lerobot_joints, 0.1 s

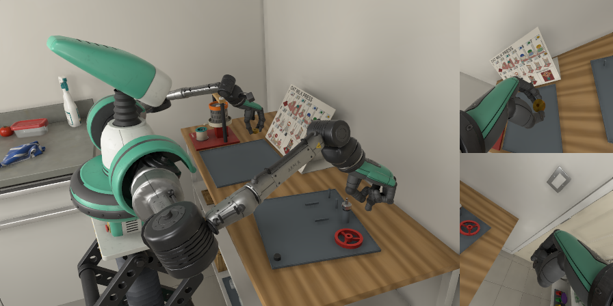R joints 65 104 -41 110 86 -72 27, 426 -495 326, 0 -2 -100, 96 -27 0, 0, tips 21 44 80, 17 48 125, 6 44 74, -10 40 66, -23 39 60. L joints 88 54 -72 114 56 -90 69, 528 189 247, 0 0 -100, -97 -23 0, 23, tips 15 -28 124, 24 -66 126, 6 -65 125, -10 -43 56, -22 -41 51. Torso joints 266. Base. Camera -107 -987 816, 36 82 -44, 89 -44 -8
{"right_j1.pos": 64.7, "right_j2.pos": 103.7, "right_j3.pos": -41.0, "right_j4.pos": 109.8, "right_j5.pos": 86.1, "right_j6.pos": -71.9, "right_j7.pos": 26.6, "right_grip.pos": 0, "right_thumb_x.pos": 20.7, "right_thumb_y.pos": 44.0, "right_thumb_z.pos": 80.2, "right_index_x.pos": 17.1, "right_index_y.pos": 48.0, "right_index_z.pos": 124.6, "right_middle_x.pos": 6.3, "right_middle_y.pos": 43.6, "right_middle_z.pos": 74.1, "right_ring_x.pos": -10.3, "right_ring_y.pos": 40.5, "right_ring_z.pos": 66.4, "right_little_x.pos": -22.6, "right_little_y.pos": 39.0, "right_little_z.pos": 60.2, "left_j1.pos": 88.3, "left_j2.pos": 53.8, "left_j3.pos": -72.1, "left_j4.pos": 113.7, "left_j5.pos": 55.7, "left_j6.pos": -89.7, "left_j7.pos": 68.8, "left_grip.pos": 24, "left_thumb_x.pos": 15.0, "left_thumb_y.pos": -27.7, "left_thumb_z.pos": 124.1, "left_index_x.pos": 23.6, "left_index_y.pos": -65.7, "left_index_z.pos": 125.5, "left_middle_x.pos": 6.5, "left_middle_y.pos": -65.5, "left_middle_z.pos": 125.4, "left_ring_x.pos": -9.8, "left_ring_y.pos": -43.0, "left_ring_z.pos": 56.3, "left_little_x.pos": -21.7, "left_little_y.pos": -41.4, "left_little_z.pos": 51.5, "t1.pos": 266.1, "forward.pos": 0.0, "left.pos": 0.0, "turn_left.pos": 0.0}

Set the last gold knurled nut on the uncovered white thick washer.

{"right_j1.pos": 64.8, "right_j2.pos": 103.7, "right_j3.pos": -40.7, "right_j4.pos": 109.7, "right_j5.pos": 86.2, "right_j6.pos": -72.3, "right_j7.pos": 26.5, "right_grip.pos": 0, "right_thumb_x.pos": 20.7, "right_thumb_y.pos": 44.1, "right_thumb_z.pos": 79.8, "right_index_x.pos": 16.9, "right_index_y.pos": 47.9, "right_index_z.pos": 124.9, "right_middle_x.pos": 6.2, "right_middle_y.pos": 43.5, "right_middle_z.pos": 74.4, "right_ring_x.pos": -10.3, "right_ring_y.pos": 40.2, "right_ring_z.pos": 66.5, "right_little_x.pos": -22.4, "right_little_y.pos": 38.5, "right_little_z.pos": 60.4, "left_j1.pos": 91.1, "left_j2.pos": 58.0, "left_j3.pos": -70.1, "left_j4.pos": 111.6, "left_j5.pos": 58.3, "left_j6.pos": -93.1, "left_j7.pos": 67.5, "left_grip.pos": 8, "left_thumb_x.pos": 16.0, "left_thumb_y.pos": -38.6, "left_thumb_z.pos": 121.3, "left_index_x.pos": 22.7, "left_index_y.pos": -59.6, "left_index_z.pos": 124.0, "left_middle_x.pos": 6.4, "left_middle_y.pos": -60.8, "left_middle_z.pos": 123.9, "left_ring_x.pos": -9.9, "left_ring_y.pos": -42.4, "left_ring_z.pos": 56.5, "left_little_x.pos": -20.9, "left_little_y.pos": -40.5, "left_little_z.pos": 52.0, "t1.pos": 264.5, "forward.pos": 0.0, "left.pos": 0.0, "turn_left.pos": 0.0}
